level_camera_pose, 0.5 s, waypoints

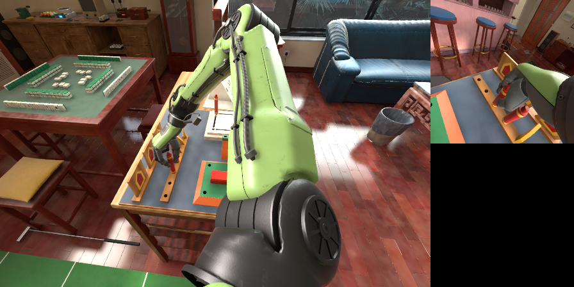R -163 519 418, 10 98 -19, -89 0 -45, 12, tips 15 33 124, 24 58 125, 6 60 125, -10 40 64. Base. Head -62 46. Camera 607, -1 72 70, 100 1 0
R459630355510598481411500455012t500500500i500500500m500500500r500500500 B500500500 E500500

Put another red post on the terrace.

R460625356511596476411498454000t500506499i500498500m500497499r500501497
